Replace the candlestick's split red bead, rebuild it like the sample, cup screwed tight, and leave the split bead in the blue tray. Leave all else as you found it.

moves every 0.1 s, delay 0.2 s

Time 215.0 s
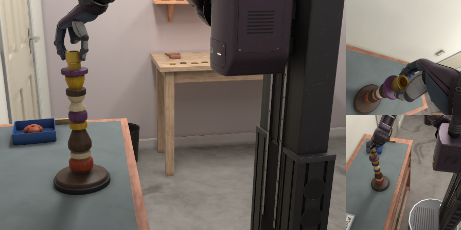C518 R445542495500600500407500536035t511514604i520562605m504562605r492534548l482534544e477468547

R501499500500444500500r500500502l501500503e480514554
R501499501500442500500i500501500m501502500r500501504
R500500500500442499500r500500503l500499503
R501500499500443499500r500499503l500499503
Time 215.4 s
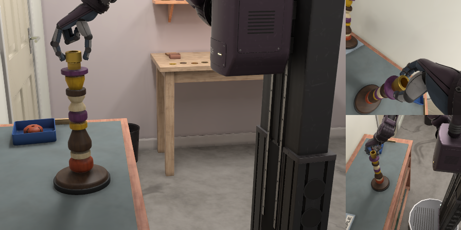C518 R446542494500600500403500474038t512513604i520564605m504564605r492534550l482533546e470472566

R500499498499449500500r500499502
R500499498498457500500t501505500i500496500m500495500r499500503l500500502e488527523
R500499499499473500500
R501500499500487500500i500496500m500495500
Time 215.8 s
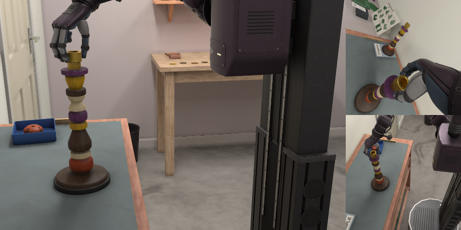C518 R446542495500600501448501414039t512513604i520565605m505565605r492533554l482532549e464483580

R502500499500498500500t500499500i500496500m500495500
R502500498500507500500i500496500m500500501
R501500499500524500500m500501500
R502500500501539500500t500508500i499499500m500497499
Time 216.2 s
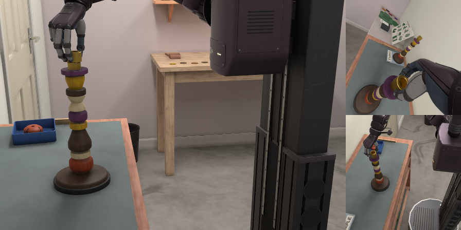C518 R445542495500600500463500407032t513515604i520560605m505560605r491534555l482533550e463485581

R502499500501549500500t501517497i499495499m500492497r500500498l501500498
R501500499501555501500i499494498e516471459
R501500499500558501500t502516496i499491497m500490496r500500497
R501499499500559501500t502517496i498491498m499489497l501500498
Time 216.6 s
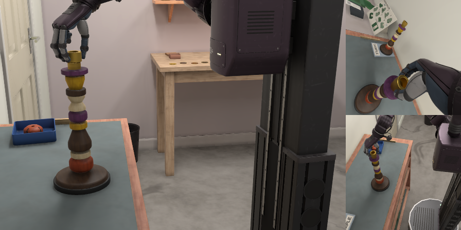C518 R446542495501600501414501450029t512518604i520559605m505560605r491534554l482533549e469473570

R501499499500557500500t502518495i498491498m499489496r500500498e515490449
R502499500500554500500e517493449
R502499500500539500500t501508498i500496499m500496498
Rt500499500i501500500m501501500r500500501l500500501e510497482
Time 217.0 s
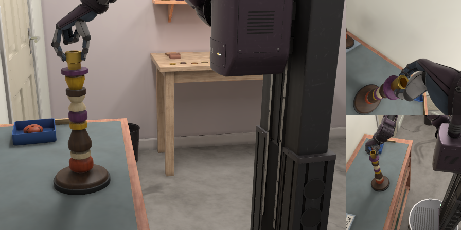C518 R445542495501600500404501528028t513518604i520559605m505559605r492533552l483533547e476468549

R502499500500500500500t500497500i501503500m501503500
R502499500500494500500t500496500i500504500m501503500
R501499499500479500500
R501500499500459500500t500499500
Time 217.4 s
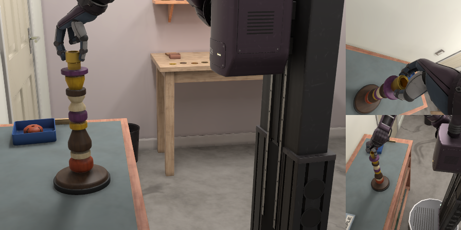C518 R446542495500600500408500539034t513515604i521562605m505562605r492533553l482533548e478467545

R501500500500445500500m500502500l500500501e477513554
R501500501499442500500i500501500r500500501
R500500501499441499500l500500501
R501500499499443500500r500500502l500500501
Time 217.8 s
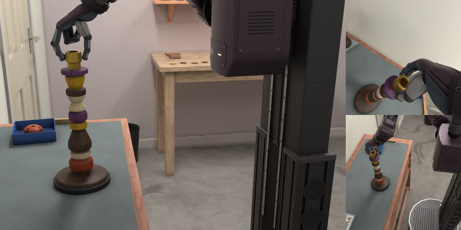C518 R446542494500600501402501482037t513514604i521563605m506564605r492533553l482533548e471471564

R501500498499445500500t500499500i499501500l500500501
R501499498499449500500
R500499498499464500500
R500500499499484500500
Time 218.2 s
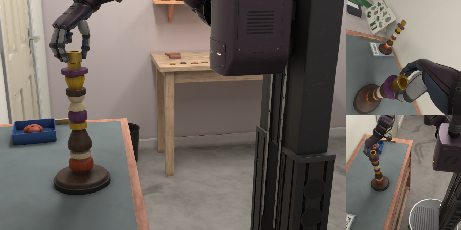C518 R446542495500600501452501412038t513514604i520564605m506565605r492533555l482533549e464483580

Rl501500501
hold
Rt500502500i500498500m500498500
Rt500505500i500496500m500495500
